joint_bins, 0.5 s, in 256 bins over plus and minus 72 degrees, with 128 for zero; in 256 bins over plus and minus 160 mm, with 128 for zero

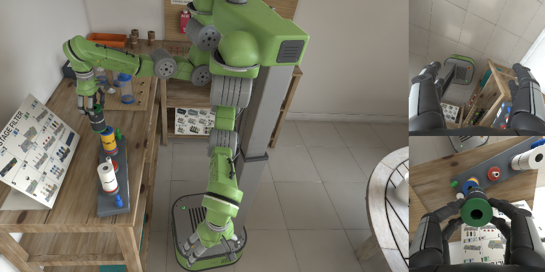R joints -14 4 94 17 66 -155 10, 533 -85 297, 0 -1 -100, 35 94 -1, 40, tips 19 -28 146, 18 28 146, -18 27 146, -18 -28 146. L joints 73 -43 95 65 105 165 -136, 180 511 221, 0 0 -100, 98 20 0, 126, tips 18 74 147, 18 -74 147, -18 -74 147, -18 74 147. Torso joints 832. Base. Camera 324 814 965, -20 -70 -68, -98 21 8

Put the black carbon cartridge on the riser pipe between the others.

109 125 115 137 116 143 124 51 128 128 128 128 128 128 129 129 129 128 128 128 128 128 128 128 128 128 128 255 128 128 128 128 128 128 128 128 128 128 128 128 128 128 128 128
